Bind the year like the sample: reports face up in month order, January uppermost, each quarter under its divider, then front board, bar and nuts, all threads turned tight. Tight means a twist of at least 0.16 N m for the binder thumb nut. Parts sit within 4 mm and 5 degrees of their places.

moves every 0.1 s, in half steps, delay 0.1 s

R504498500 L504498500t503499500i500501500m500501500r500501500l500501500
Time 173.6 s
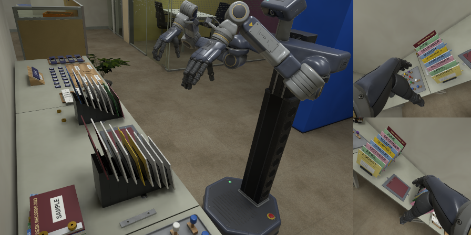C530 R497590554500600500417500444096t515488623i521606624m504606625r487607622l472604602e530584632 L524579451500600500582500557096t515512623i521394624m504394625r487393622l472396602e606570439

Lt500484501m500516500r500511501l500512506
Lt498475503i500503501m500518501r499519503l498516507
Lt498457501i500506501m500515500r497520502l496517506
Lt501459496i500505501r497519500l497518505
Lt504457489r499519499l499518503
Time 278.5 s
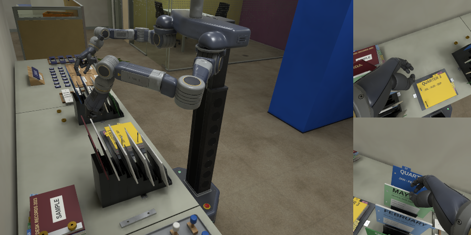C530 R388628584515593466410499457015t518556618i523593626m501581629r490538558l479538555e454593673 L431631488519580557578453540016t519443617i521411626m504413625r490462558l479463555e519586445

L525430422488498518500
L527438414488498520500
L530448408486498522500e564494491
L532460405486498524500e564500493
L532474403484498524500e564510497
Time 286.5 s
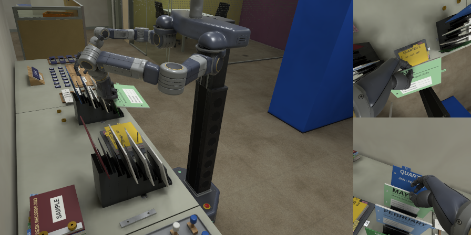C530 R388628584515593466410499457015t518556618i523593626m501581629r490538558l479538555e454592673 L444620508556538574539410517000t522432608i522421627m503421626r490462558l479463555e502579453

L485600534506500496500e470556524
L483600534506500496500e474560528
L483598532506500496500e473568534
L486592530504500496500e475558536
L490576526504500498500e479542532
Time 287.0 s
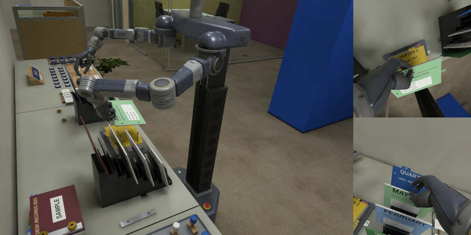C530 R388628584515593466410499457015t518556618i523593626m501581629r490538558l479538555e454592673 L439644517558531575535407512000t522432608i522421627m503421626r490462558l479463555e495596459

L494556520e484530526
L498530510502498500500e492516514
hold
hold
hold
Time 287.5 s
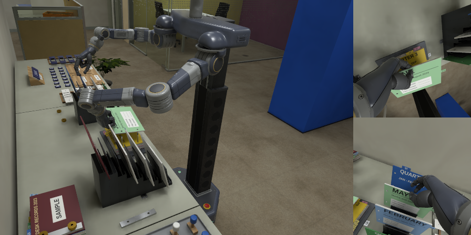C530 R388628584515593466410499457015t518556618i523593626m501581629r490538558l479538555e454592673 L437657521558529576534406509000t522432608i522421627m503421626r490462558l479463555e492603465

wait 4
L504496498
hold
hold
hold
L502504500498500496500
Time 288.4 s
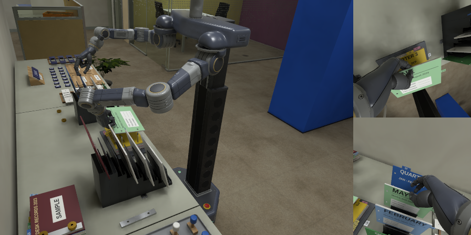C530 R388628584515593466410499457015t518556618i523593626m501581629r490538558l479538555e454592673 L437657521558529576534406510000t522432608i522421627m503421626r490462558l479463555e492603464

L502510500494500494500
L502510500494500494500
L500510498494500496500
L502510498496500496500
L502510498496500496500
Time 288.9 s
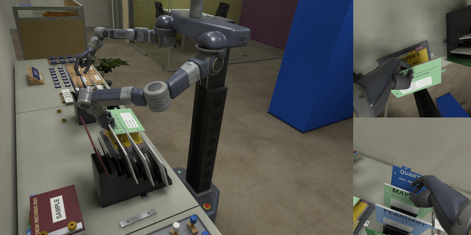C530 R388628584515593466410499457015t518556618i523593626m501581629r490538558l479538555e454592673 L437659521559530575530406514000t522432608i522421627m503421626r490462558l479463555e490602466

L502512500
L504512500500500500500
L504512500
L502512498
L502512500
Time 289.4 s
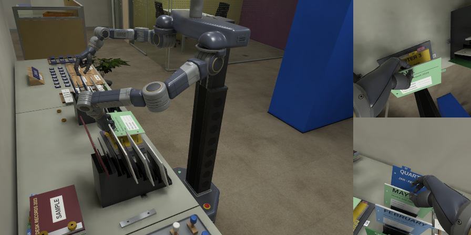C530 R388628584515593466410499457015t518556618i523593626m501581629r490538558l479538555e454592673 L437663521559530575528405515000t522432608i522421627m503421626r490462558l479463555e489604468

L504512500
hold
hold
hold
Rt502508494i498499499m503506497
Ri498497499
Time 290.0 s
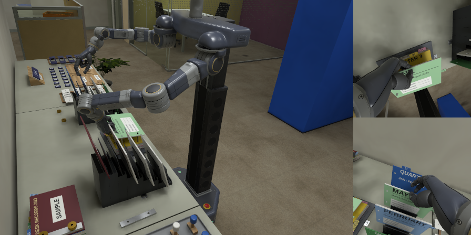C530 R388628584515593466410499457015t518556618i523593626m501581629r490538558l479538555e454592673 L437666521559530575528405515000t522432608i522421627m503421626r490462558l479463555e489605469

hold
Ri500498500
hold
hold
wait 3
R504514500 L502514498
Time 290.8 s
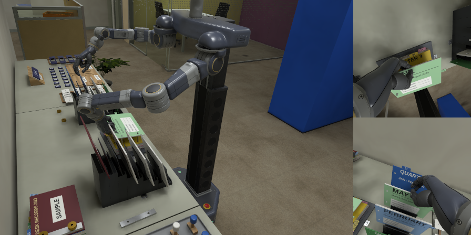C530 R388628584515593466410499457009t520564612i521590625m504587626r490538558l479538555e454592673 L437666521559530575528405515000t522432608i522421627m503421626r490462558l479463555e489605469

R506530502500502500500 L502530498
R508532502 L504534500
R508526502 L504528500
R508524502 L504514500500498502500
R508524500
